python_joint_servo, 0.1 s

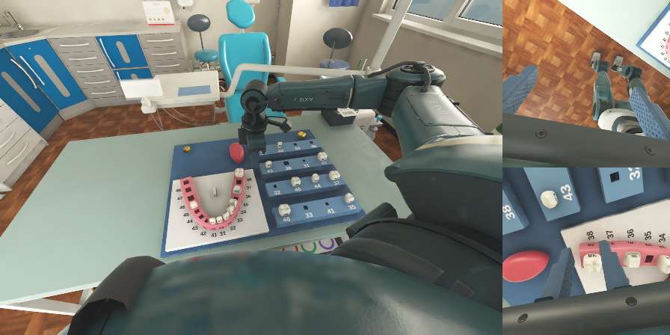R joints 85 54 -95 104 -95 82 -17, 451 -254 117, 0 0 -100, -92 38 0, 31. L joints 157 56 -122 97 -53 112 -142, 361 321 471, 0 0 -100, 0 -100 0, 110. Torso joints 472. Base. Head -30 48. Camera 97 -39 538, 58 -33 -74, -50 -87 0
right.servo_j([1.491, 0.951, -1.666, 1.816, -1.653, 1.424, -0.305])
right.gripper.move(0.031)
left.servo_j([2.735, 0.974, -2.131, 1.685, -0.920, 1.951, -2.483])
left.gripper.move(0.110)
torso.move(0.472)
base.move(0.000, 0.000, 0.000)
head.move(-0.525, 0.839)

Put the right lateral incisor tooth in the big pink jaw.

right.servo_j([1.490, 0.989, -1.657, 1.680, -1.632, 1.429, -0.498])
left.servo_j([2.734, 0.974, -2.131, 1.684, -0.920, 1.951, -2.484])
head.move(-0.522, 0.838)
